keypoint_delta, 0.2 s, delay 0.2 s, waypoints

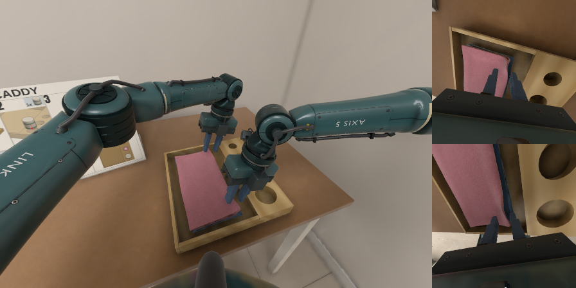R 49 345 231, -27 96 -8, 91 28 31, 26. L -19 340 420, -26 96 -9, 91 28 32, 26. Base. Camera 404, 0 61 79, 100 0 0

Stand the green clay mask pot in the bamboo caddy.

R498478501511506502513502502 L498478498513502504511506504 B500501500
